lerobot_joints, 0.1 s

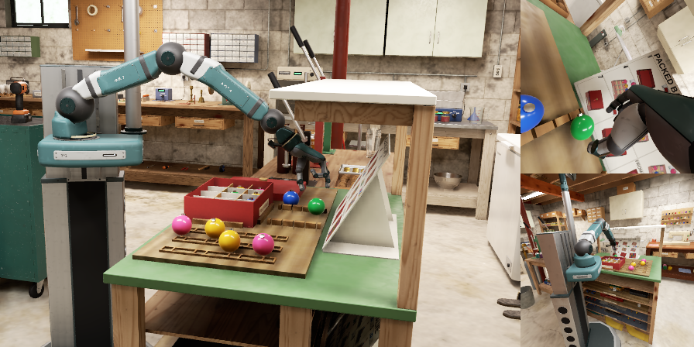R joints -73 58 68 10 -21, 282 720 946, 25 8 -96, 1 100 9, 43, tips 15 7 124, 15 86 126, 6 43 74. Torso joints 689. Base. Camera 1797 217 1308, -96 21 -20, 21 98 3
{"j1.pos": -72.7, "j2.pos": 58.2, "j3.pos": 67.7, "j4.pos": 9.8, "j5.pos": -21.1, "grip.pos": 45, "thumb_x.pos": 15.1, "thumb_y.pos": 6.5, "thumb_z.pos": 124.2, "index_x.pos": 14.8, "index_y.pos": 86.3, "index_z.pos": 125.6, "middle_x.pos": 6.4, "middle_y.pos": 43.3, "middle_z.pos": 74.0, "t1.pos": 688.5, "forward.pos": 0.0, "left.pos": 0.0, "turn_left.pos": 0.0}

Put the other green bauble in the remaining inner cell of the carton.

{"j1.pos": -73.5, "j2.pos": 59.8, "j3.pos": 68.6, "j4.pos": 5.9, "j5.pos": -25.9, "grip.pos": 45, "thumb_x.pos": 15.1, "thumb_y.pos": 6.6, "thumb_z.pos": 124.2, "index_x.pos": 14.7, "index_y.pos": 86.4, "index_z.pos": 125.6, "middle_x.pos": 6.4, "middle_y.pos": 43.3, "middle_z.pos": 73.7, "t1.pos": 688.6, "forward.pos": 0.0, "left.pos": 0.0, "turn_left.pos": 0.0}
